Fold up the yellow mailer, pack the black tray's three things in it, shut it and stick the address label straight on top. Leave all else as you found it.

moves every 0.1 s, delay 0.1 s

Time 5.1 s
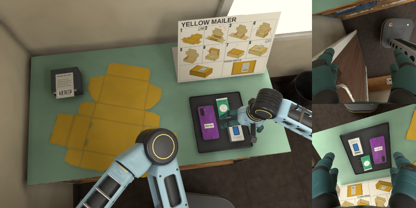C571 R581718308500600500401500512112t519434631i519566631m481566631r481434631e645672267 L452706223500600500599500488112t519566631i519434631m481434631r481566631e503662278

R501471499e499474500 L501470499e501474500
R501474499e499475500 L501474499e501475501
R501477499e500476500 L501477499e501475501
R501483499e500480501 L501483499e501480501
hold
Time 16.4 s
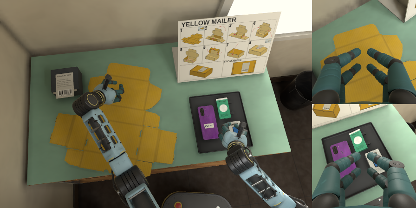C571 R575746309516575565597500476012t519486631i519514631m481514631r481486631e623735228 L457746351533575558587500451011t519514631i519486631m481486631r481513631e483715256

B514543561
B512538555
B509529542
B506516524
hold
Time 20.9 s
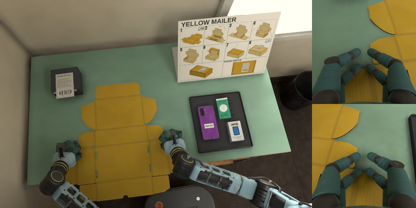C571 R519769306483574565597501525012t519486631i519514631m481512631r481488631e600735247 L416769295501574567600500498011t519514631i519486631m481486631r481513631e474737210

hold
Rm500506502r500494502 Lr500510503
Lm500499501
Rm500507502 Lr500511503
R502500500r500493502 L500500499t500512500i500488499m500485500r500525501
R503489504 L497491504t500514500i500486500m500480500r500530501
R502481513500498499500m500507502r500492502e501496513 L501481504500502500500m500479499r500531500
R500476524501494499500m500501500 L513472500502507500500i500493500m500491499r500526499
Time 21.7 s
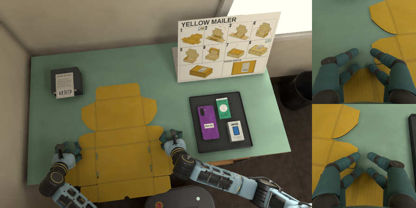C571 R519768306483574565597500525012t519486631i519514631m481516632r481487631e601735247 L415768294501574567600500498028t519523631i519479631m481477631r481521631e473737210

R499479532502489499500m500497499r500501500 L528472491503512500500m500501500r500502499
R499485535503483499500m500496499r500504499 L543478482505517499500r500489500
R498491536503479500500m500496499 L551485476506521499500r500486500
R497495537501478503500r500503499 L555490474506523498500m500502500r500490500
R496497536498480509500e517486524 L556494474506523498500
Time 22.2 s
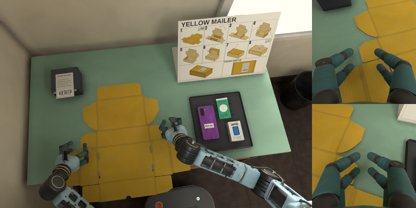C571 R518761320472573562590498544012t519486631i519514631m481515631r481485632e604731258 L429759290515571569598501478040t519528631i519472631m481471631r481532631e478738202

R497499533494485514500e516487521 L555498474506524497500r500497500e521498476
R498501528491490518500e514489516 L554500473506524496500
R498502523490494519500 L553502473506524495500
R498502517490496517500 L552504473507523495500
R499501512492498514500 L550506474507523495500
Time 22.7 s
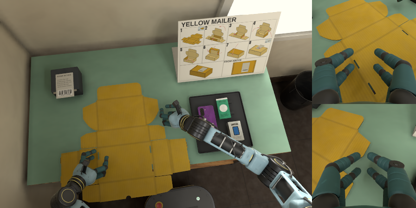C571 R515761333447570548579520558012t519486631i519514631m481514631r481486631e608726264 L451758279540564566586500448040t519528631i519472631m481471631r481528631e486737192

R500501507495499509500 L548508476507523494500
R501501503497500505500 L546510479506524493500
L541511484506523493500
L535513490506521492500
L527515495505518493500
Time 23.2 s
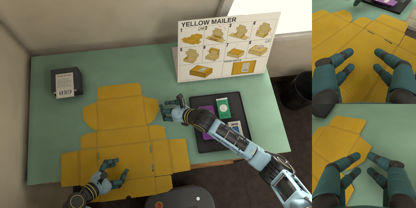C571 R515762335440567543576531558012t519486631i519514631m481514631r481486631e609726265 L471762271564554555565500424040t519528631i519472631m481471631r481528631e489735186

L519516498504513494500
L511515499503508496500
L505515499501504498500
L502512499
hold
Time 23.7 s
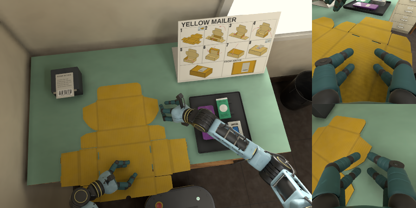C571 R515762335440567543576531558012t519486631i519514631m481514631r481486631e609726265 L477768270575546547553500415040t519528631i519472631m481472631r481528631e487736188

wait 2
Lm500501501
Lr500500501
Lm500501501
Lm500501501
R499500500
R498500501
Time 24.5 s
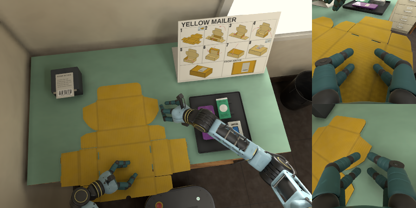C571 R515762335439567543576531558012t519486631i519514631m481514631r481486631e609726265 L477768270575546547553500415040t519528631i519472631m481471631r481528631e486736188

Lm500502500
hold
hold
L501506498503500501500
L501506497508500501500
L502506496514500502500
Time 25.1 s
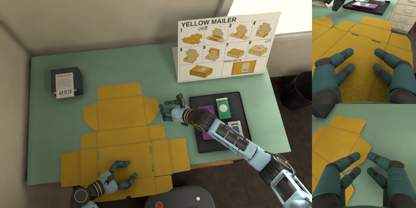C571 R515762335439567543576531558012t519486631i519514631m481514631r481486631e608726265 L477768270575546548553502415040t519528631i519472631m481471631r481528631e487736188

L502506495518500503500
L502506495520500504500
L502506495521500503500
L501507495522500503500e513498499
R499500500500500501500 L501507496522500503500m500503500
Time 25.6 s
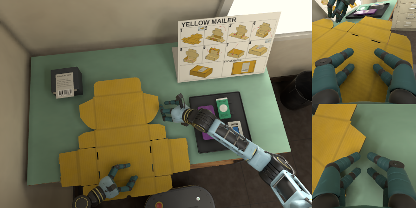C571 R515762335439567543575531558012t519486631i519514631m481514631r481486631e608726265 L477768268574535557552523418040t519528631i519472631m481471631r481528631e491735185

R496501500498501503500 L501507496522499503500
R492502499496501507500 L501506497520499504500r500501500
R485504498493502512500 L501506499517499503500r500502501
R479505497490503516500 L500505500513499503500e499500498
R474505496489503519500 Lr500502501
